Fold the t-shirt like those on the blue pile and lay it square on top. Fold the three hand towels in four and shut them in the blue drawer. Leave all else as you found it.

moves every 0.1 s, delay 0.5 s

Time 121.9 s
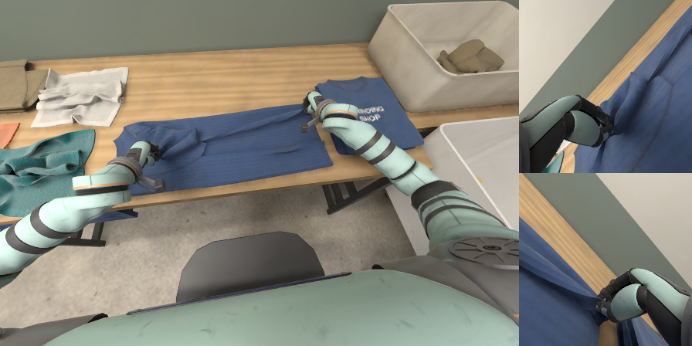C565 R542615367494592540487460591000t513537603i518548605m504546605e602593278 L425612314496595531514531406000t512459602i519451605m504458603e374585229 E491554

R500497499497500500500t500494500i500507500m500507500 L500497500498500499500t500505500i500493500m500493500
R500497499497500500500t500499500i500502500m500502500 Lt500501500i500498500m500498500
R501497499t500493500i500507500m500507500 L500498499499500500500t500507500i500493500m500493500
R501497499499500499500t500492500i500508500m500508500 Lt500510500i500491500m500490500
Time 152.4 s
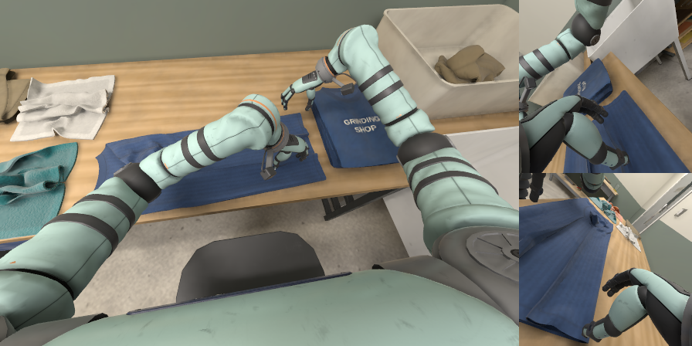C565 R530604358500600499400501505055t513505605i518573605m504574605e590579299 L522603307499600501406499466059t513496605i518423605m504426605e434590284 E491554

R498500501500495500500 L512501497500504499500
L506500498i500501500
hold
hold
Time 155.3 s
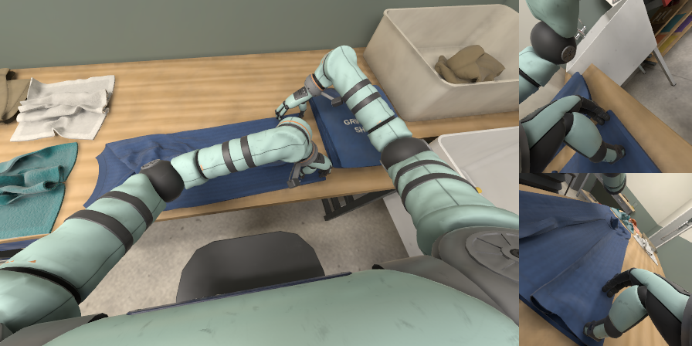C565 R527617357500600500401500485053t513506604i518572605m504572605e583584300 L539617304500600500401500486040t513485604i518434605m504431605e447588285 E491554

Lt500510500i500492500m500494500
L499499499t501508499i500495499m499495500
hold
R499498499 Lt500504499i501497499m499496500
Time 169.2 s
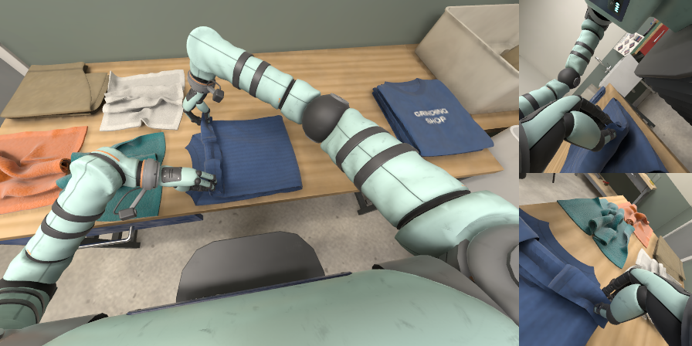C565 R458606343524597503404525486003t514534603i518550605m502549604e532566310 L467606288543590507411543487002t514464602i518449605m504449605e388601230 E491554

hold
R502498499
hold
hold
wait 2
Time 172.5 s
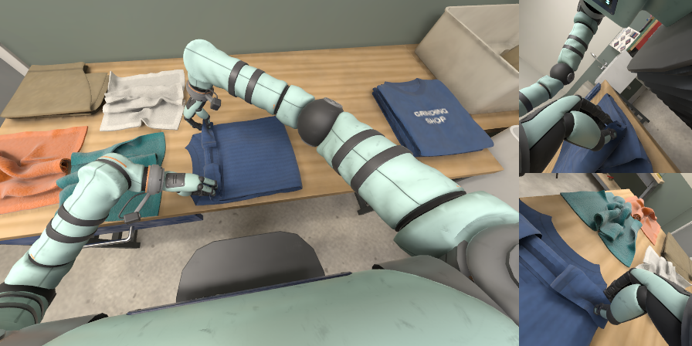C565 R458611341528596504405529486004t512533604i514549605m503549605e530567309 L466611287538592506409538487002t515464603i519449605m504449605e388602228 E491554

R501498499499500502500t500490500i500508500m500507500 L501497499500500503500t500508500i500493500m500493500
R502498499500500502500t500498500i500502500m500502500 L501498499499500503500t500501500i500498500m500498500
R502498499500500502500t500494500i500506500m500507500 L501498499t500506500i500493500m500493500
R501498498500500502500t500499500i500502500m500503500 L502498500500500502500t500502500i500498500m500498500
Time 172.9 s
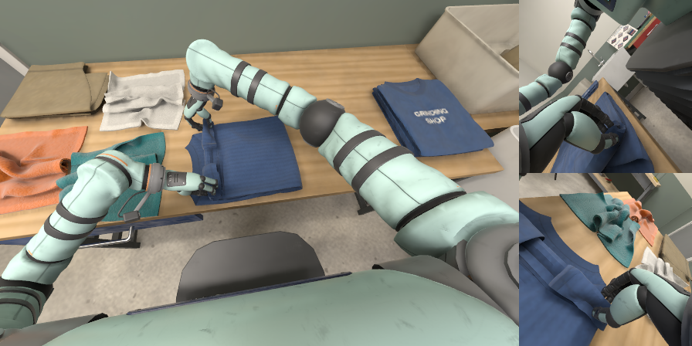C565 R458610341526597504404526486012t513528604i518552605m503552605e531568309 L466611287533594505407534486011t513472604i517448605m503448605e387600231 E491554

R501497499500500502500t500493500i500507500m500508500 L502498500500500503500t500507500i500493500m500493500
R502497499500500502500t500498500i500502500m500502500 L501497499500500503500t500502500i500498500m500498500
R502498499t500493500i500506500m500507500 L501497499500500502500t500507500i500493500m500493500
R501498499500500501500t500494500i500506500m500506500 L501498499500500502500t500506500i500494500m500494500
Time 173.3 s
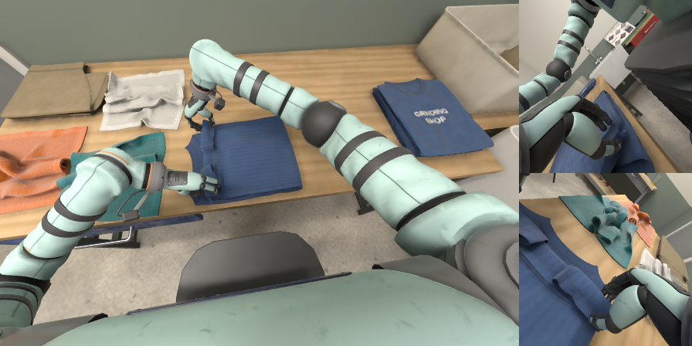C565 R458610342523597504404523486025t512520604i518558605m503557605e533569309 L466610287529595504406530486024t513480604i518442605m503442605e386599233 E491554

hold
hold
hold
hold
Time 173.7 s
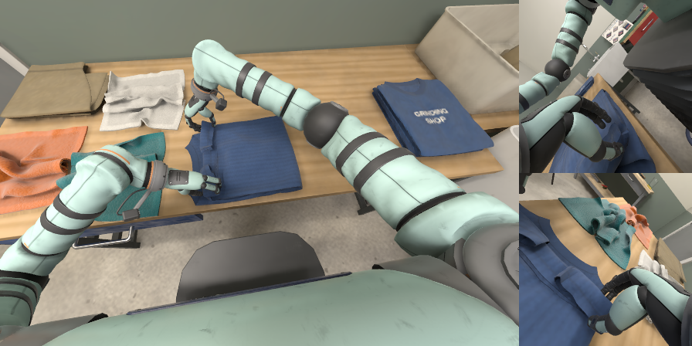C565 R458610341520598503403521485035t512516604i518563606m503563605e534570309 L466610287526597504405526486034t513484604i518437605m503437605e385598235 E491554

hold
hold
hold
L502498499
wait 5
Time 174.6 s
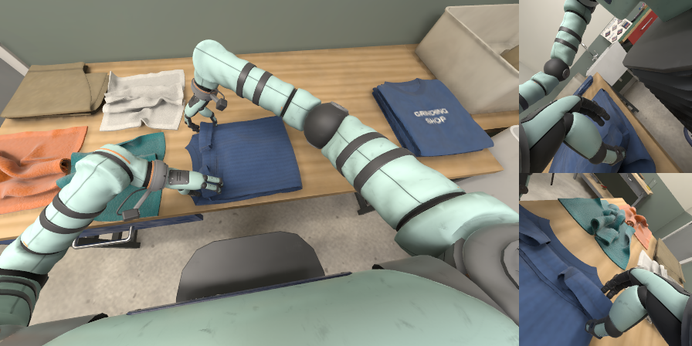C565 R458610341520598503403520485046t512510604i518569606m503569605e534570309 L466610287525597504404525486046t512490604i518431605m503431605e385597236 E491554

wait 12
R502495500500502501500 L500494500499499501500
R503491500500503502500t501499500 L498488501499498502500t500501500i500499500m500499500e497494508
R504487500500504502500 L496483502500497503500e495490509
R504485501499506502500i500501500m500501500 L494480502500496504500e492485511
R505483502499507503500t500499500 L492477503499495504500t500501500
R505481501500508504500t500498500i500502500m500502500 L490476505499494505500t500502500i500498500m500498500
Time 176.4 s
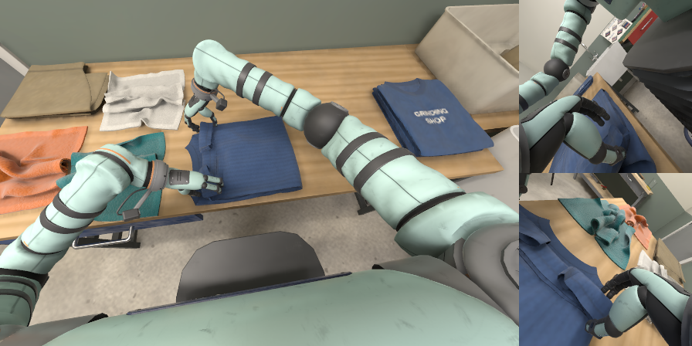C565 R458610341520598503403520486046t512510604i518569606m503569605e534570309 L466609287524597504404525485046t512490604i518431605m503431605e385597237 E491554

R507480502500509504500 L486476506498492505500
R508479503500509504500t500498500i500502500m500502500 L483477507498491504500
R508480503500511504500 L481480509499490503500
R508483503500514503500t500498500 L478482511499490502500t500502500i500499500m500499500
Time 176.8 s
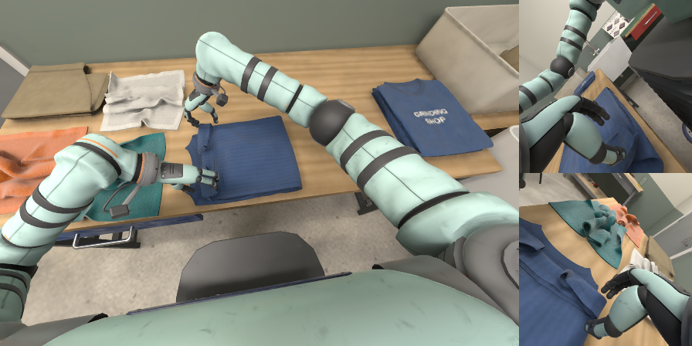C565 R459605342517599501402517493047t513509604i518569606m503569605e537569311 L464602288519598504404520480047t512491604i518431605m503430605e382592240 E491554

R509485503501515502500t500499500i500501500 L476486513499490502500e491485495
R510486503501516501500t500498500i500501500m500501500 L475489514498490503500i500498500m500498500e493488495
R511488503501516502500t500499500 L474492516498490503500
R511490503501515502500t500498500i500502500m500502500 L474493517499489503500t500501500
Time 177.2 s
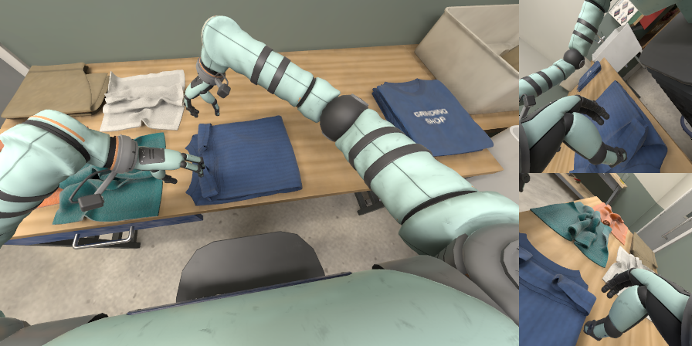C565 R461596344510599499401510507051t513508604i518571606m503571605e543567312 L456592292512599503406513468051t512492604i518429605m503429605e376581244 E491554

R510492502500515502500t500499500 L474495518499489503500
R510492502501516502500t500498500m500502500 L474497520499490503500t500502500i500499500m500499500
R510494502501516501500t500499500 L475498521499490503500
R510495502501516501500t500498500i500501500m500502500 L476499522499490503500t500502500i500498500m500498500
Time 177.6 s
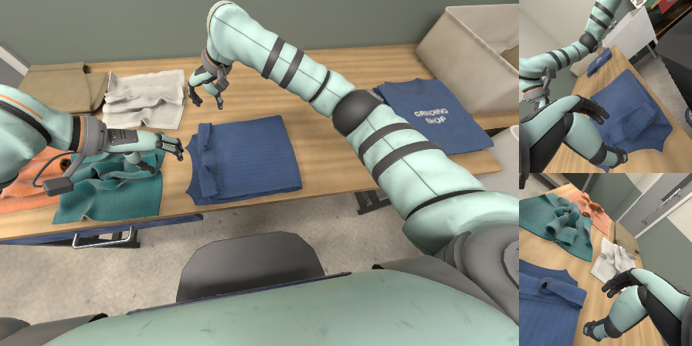C565 R465590345507600498405507531053t513506604i518572606m503572605e549566314 L445587298509600502412509453053t512494604i518428605m503428605e371573242 E491554

R509495502501515502500 L478500524499490503500e502499509
R508496501501515502500i500502500 L480500525499490503500t500502500e504501513
R507497500501516501500t500499500 L483500527500490502500
R506497500501516501500t500498500i500502500m501501500 L485499528500490502500i500498500m500498500
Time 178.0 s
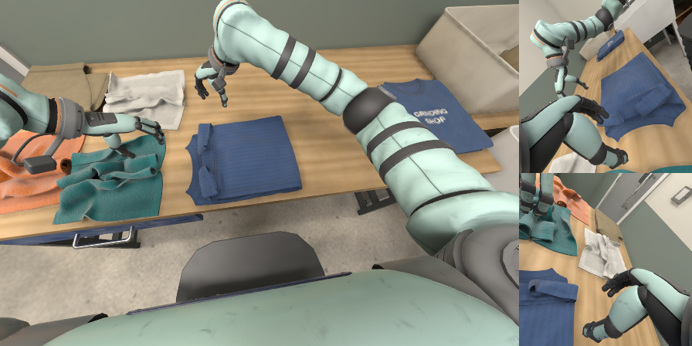C565 R469588347504600499415504553056t513505604i518574606m503574605e554564315 L433586307505600501421504439055t512495604i518427605m503427605e369568240 E491554

R504498499500517501500 L487499528500490501500
R503498498500518501500m500502500 L490499530501490500500t500502500
R502498497500519500500i500501500 L492498531501490501500
R501498497500519500500t500498500i500502500m500502500 L494498531501490501500i499498500m501498500
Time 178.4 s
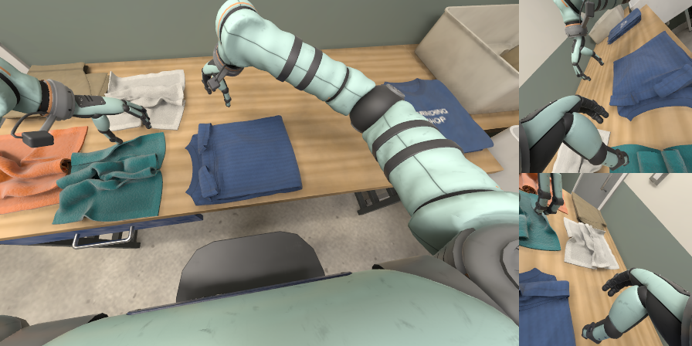C565 R472586348501600500431501572059t513504604i518575606m503575605e557563315 L422586318501600499431500428059t512496605i518425605m503425605e369566243 E491554

R499499496500519500500 L496498532501490500500
R498498496500519500500e483497500 L498498533501490500500t500501500e516505526
R498498496500518500500m500501500 L499498531501491501500i500499500
R498499496500516500500t500499500 L500498528501492501500t500502500
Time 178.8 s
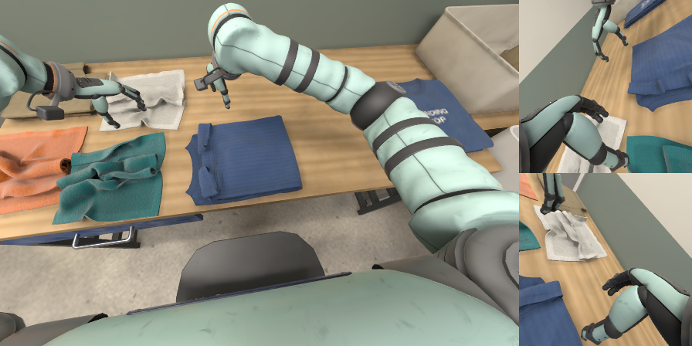C565 R473586348500600500452500588062t513502604i518576606m504577605e557562315 L416587331501600499442499418061t512498605i518423605m503423605e372566250 E491554

R498499496500514500500 L501497525501493501500
R499498496500512500500i500501500m500501500 L501498521501493500500m500499500
R499498496500510500500 L501498517501495500500
R500499497500507500500 L502498512501496501500
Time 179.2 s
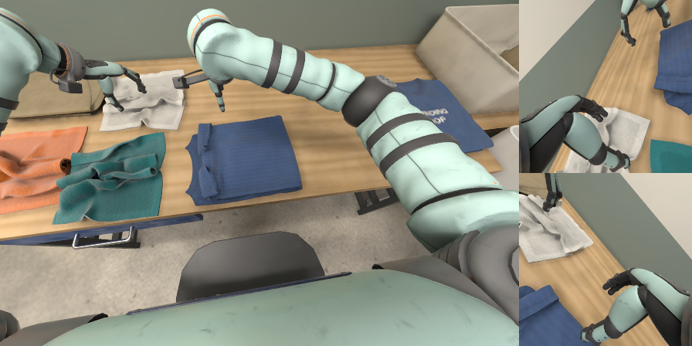C565 R473586347500600500480500598065t513500604i518578606m504578605e551559315 L414587346501600499455499410064t512499605i517422605m504422605e377567260 E491554

R501498498500504500500 L502498506
hold
hold
hold
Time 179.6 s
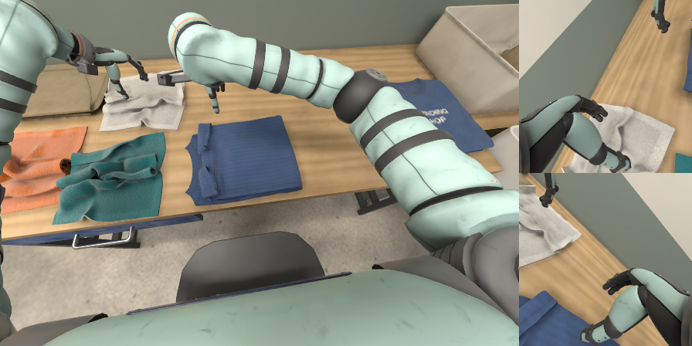C565 R471586346500600500501500600066t512500604i518579606m504579605e546557315 L413587357501600499465499406067t512501604i518421605m504421605e383566269 E491554

hold
B499502496
B496507488
B493512478
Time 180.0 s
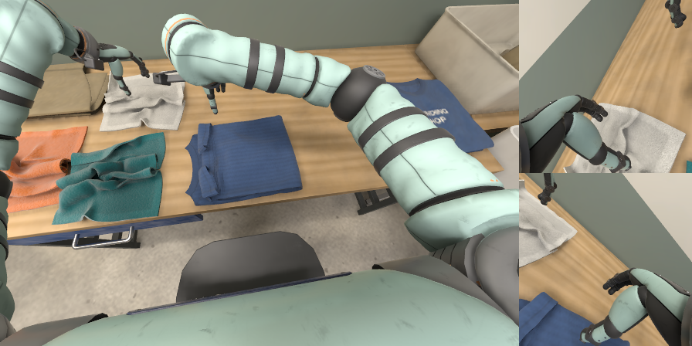C565 R471586345500600500506500600067t512500604i518579606m504579605e544556315 L413586359500600499468499405067t512501604i518421605m504421605e385565271 E491554

B490516470
B488520462
R500498498 B486525454
B484529447
B483532441
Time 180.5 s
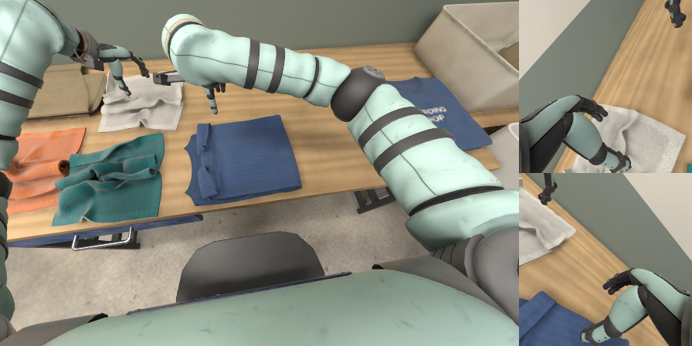C565 R471586345499600500506500600067t512500604i518579606m504579605e543556315 L413586359500600499468499405067t512501604i518421605m504421605e384565271 E491554

B481535435
B479538431
B479540427
B478542423
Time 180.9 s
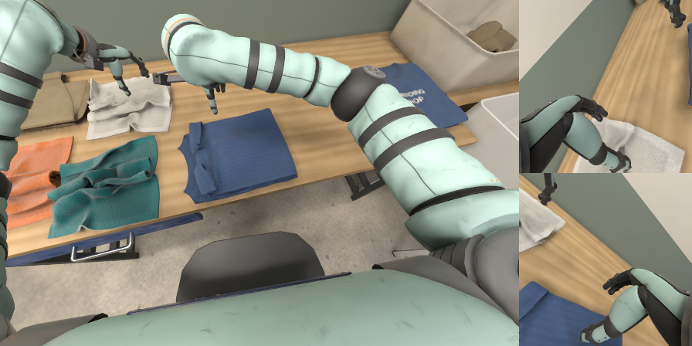C565 R471586345499600500506500600067t512500604i518579606m504579605e543556315 L413586359500600500468500405067t512501604i518421605m504421605e384565271 E491554

B477543421
B477544420
B477544421
B477543421
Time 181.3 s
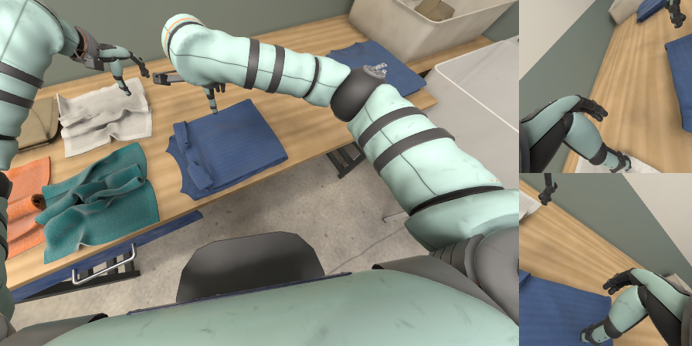C565 R471586345500600500506500600067t512500604i518579606m504579605e544556315 L413586359500600499468499405067t512501604i518421605m504421605e384565271 E491554

B478542423
B479541426
B480538430
B481535435
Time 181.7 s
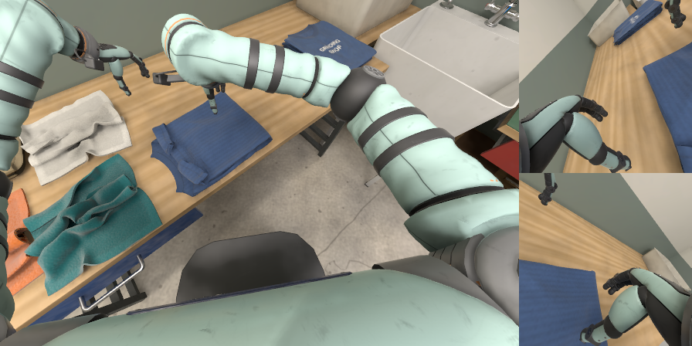C565 R471586345500600500506500600067t512500604i518579606m504579605e544556316 L413586360500600500468500405067t512501604i518421605m504421605e384565272 E491554

B482533440
B484529446
B486525453
B488521461
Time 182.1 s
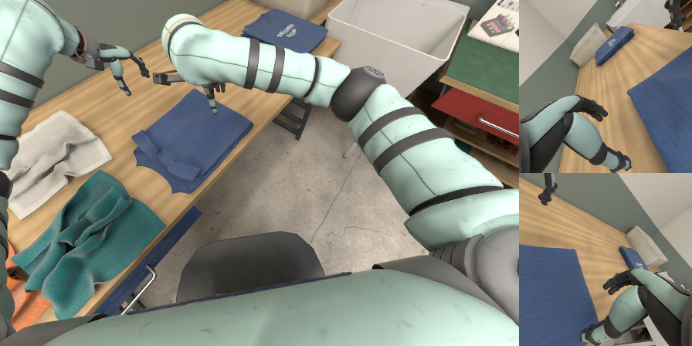C565 R471586345500600500506500600067t512500604i518579606m504579605e544556316 L413586360500600500468500405067t512501604i518421605m504421605e385565272 E491554

B490517469
B493512477
B496507486
B498503494
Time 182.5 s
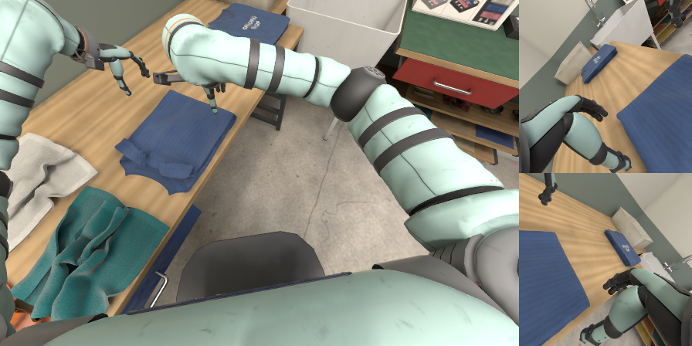C565 R471586345500600500506500600067t512500604i518579606m504579605e544556316 L413586360500600500468500405067t512501604i518421605m504421605e385565272 E491554

hold
hold
hold
hold
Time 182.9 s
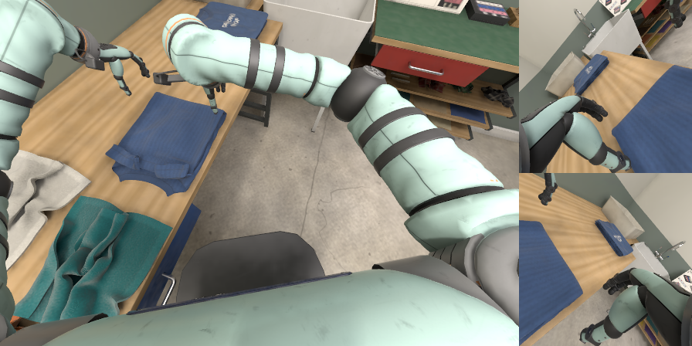C565 R471586345500600500506500600067t512500604i518579606m504579605e544556316 L413586360500600500468500405067t512501604i518421605m504421605e385565272 E491554

R496505504500502500500 L498505504
R491513510500504500500 L497512510
R488518513500506500500 L495517514500499500500
R486520515500507500500 L494520515
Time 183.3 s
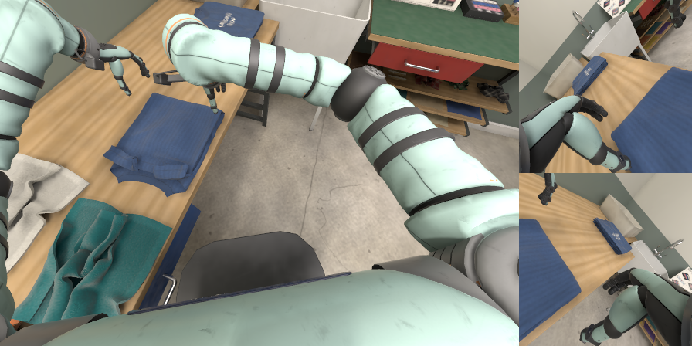C565 R471586345500600500506500600067t512500604i518579606m504579605e544556315 L413586359500600500468499405067t512501604i518421605m504421605e385565271 E491554

R485521515501507500500 L494520515
R486520515501506500500 L494519515501499500500
R488518513501506501500 L495517513
R490514511501505501500 L497514511
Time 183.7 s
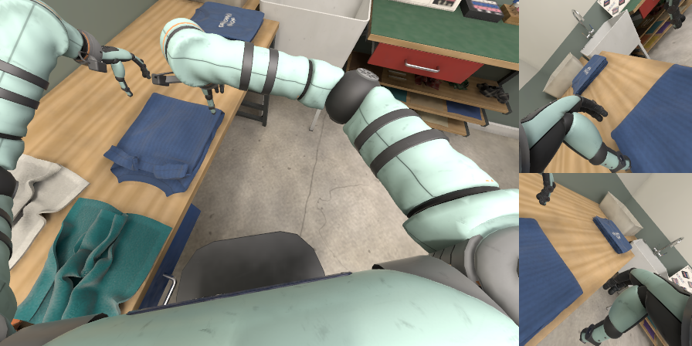C565 R469589348500600500509500600067t512500604i518579606m504579605e541557315 L412589362500600499468500405067t512501604i518421605m504421605e386567273 E491554

R495507506 L499507506
hold
hold
hold
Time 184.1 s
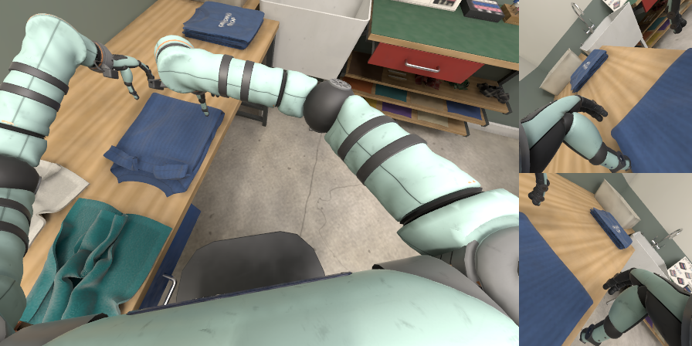C565 R462599355501600499519500598067t512500604i518579606m504579605e530559311 L409599369501600499469500405067t512501604i518421605m504421605e391569276 E491554

hold
hold
R502501500t500501500i500499500m500499500 L501501500t500499500m500501500
R502505501499501500500t500502500m500498500 L502504501499500501500t500497500i500502500m500502500
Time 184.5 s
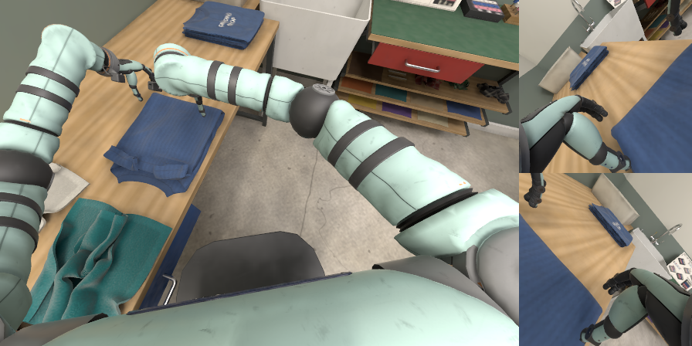C565 R459603358500600500523500597067t512500604i518579606m504579605e525560308 L408604372500600500469500405067t512501604i518421605m504421605e394570278 E491554

R503508502498501501500t500505500 L504507501498500501500t501492501i500506501m500503501
R504509503497500501500t501515500i499492500m500495500 L504508502498500501500t500498500i500503500
R505509503497500501500t500502500i500497500m500498500 L504509503498499501500t500494500i500504500m500503500
R504509503498501501500t500511500i500494500m500495500 L504509502498500501500t501485499i500509500m500506499
